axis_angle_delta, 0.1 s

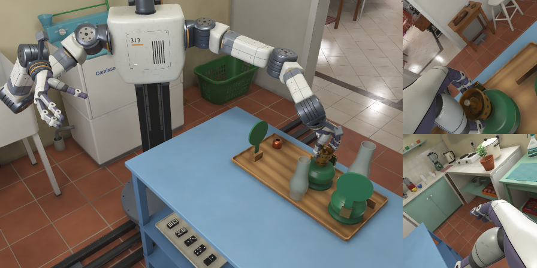R 566 -225 1200, 37 80 -47, 90 -44 -4, 96, tips 15 -12 123, 21 106 124, 4 106 125, -13 107 122, -28 104 102. L 580 559 958, -1 0 -100, 39 -92 0, 51, tips 16 -10 124, 24 -77 126, 6 -76 126, -10 -43 56, -22 -42 51. Base. Camera 1457 0 1729, -80 12 -59, 15 99 0

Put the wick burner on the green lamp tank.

right position: 0.0 0.0 0.0
left position: 0.1 0.0 -0.1; rotation: -0.01 0.02 -1.00 19.5; gripper: 3.6; thumb: 0.1 -1.8 -0.2; index: -0.1 0.9 -0.1; middle: 0.0 1.0 -0.2; ring: 0.0 0.1 0.0; little: 0.0 0.0 0.0
base: 0.0 0.0 0.0
